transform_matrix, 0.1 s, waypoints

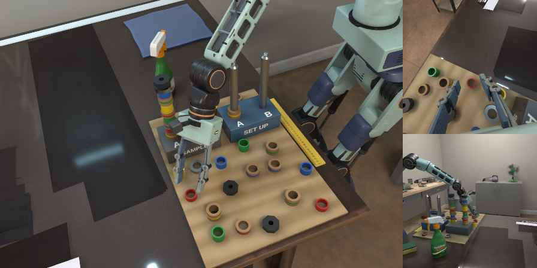R 715 314 81, 33 34 -88, 71 -70 -1, 53. Camera 767 851 834, -12 -67 -74, -96 26 -8
matrix: 0.623 0.711 0.328 0.715 0.624 -0.703 0.340 0.314 0.472 -0.007 -0.882 0.081; gripper: 0.053

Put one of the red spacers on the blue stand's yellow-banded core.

matrix: 0.623 0.711 0.327 0.715 0.624 -0.703 0.339 0.314 0.472 -0.007 -0.882 0.056
